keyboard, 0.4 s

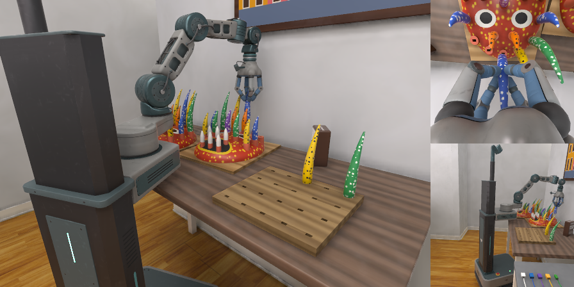R 147 180 1184, -2 100 -2, -8 2 100, 16, tips 0 -16 156, 19 0 157, 0 19 156, -16 0 157. Base. Camera 1203, -1 32 95, 100 3 0

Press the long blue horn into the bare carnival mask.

> a3 f13 w3 x15 index 0 0 -1 middle 0 0 -1
